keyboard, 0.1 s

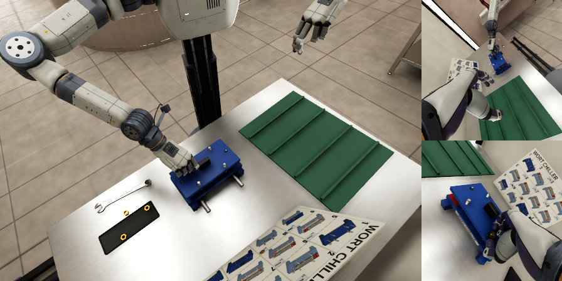R -157 659 358, 0 100 0, 88 0 -47, 13, tips 17 27 106, 18 67 107, 6 43 74, -9 40 65, -21 39 59. L 245 398 609, 0 100 0, 78 0 63, 70, tips 15 -5 125, 24 -89 125, 6 -89 125, -10 -40 66, -22 -40 59. Base. Camera 745, -9 82 57, 99 10 0

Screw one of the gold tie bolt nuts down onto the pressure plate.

R> x1 thumb 0 1 0 index 0 -1 0
